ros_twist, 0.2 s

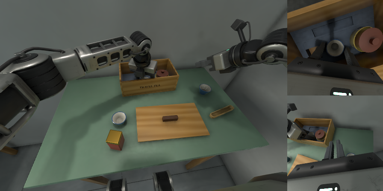R 473 -295 159, 71 29 -64, 37 -93 0, 10. L 542 -82 43, 22 -12 -97, -49 -87 0, 64. Base. Head -9 49. Camera 117 -12 416, 65 -10 -75, -15 -99 0

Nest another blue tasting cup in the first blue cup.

right_twist: {linear: {x: 0.000, y: 0.000, z: 0.000}, angular: {x: 0.00, y: 0.00, z: 0.00}}
right_gripper: {position: 0.010}
left_twist: {linear: {x: -0.001, y: 0.000, z: 0.059}, angular: {x: 0.00, y: 0.00, z: 0.00}}
left_gripper: {position: 0.064}
cmd_vel: {linear: {x: 0.000, y: 0.000}, angular: {z: 0.00}}
head: {pan: 0.00, tilt: 0.00}
